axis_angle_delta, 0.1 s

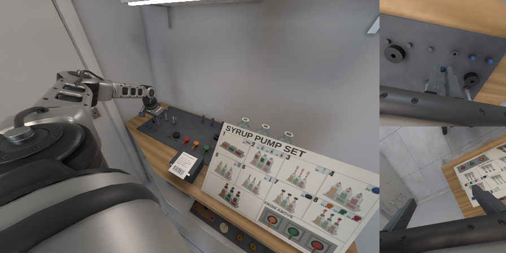R 371 -284 432, 0 0 -100, 0 100 0, 110. L 399 622 81, 16 3 -99, -17 99 0, 10. Base. Head 44 40. Camera 101 60 548, 55 54 -64, 70 -71 0

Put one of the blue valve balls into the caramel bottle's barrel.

right position: 0.0 0.0 0.0
left position: 2.4 -4.1 1.9; rotation: -0.37 0.92 -0.12 0.2; gripper: 0.8
base: 0.0 0.0 0.0
head: -0.2 0.0
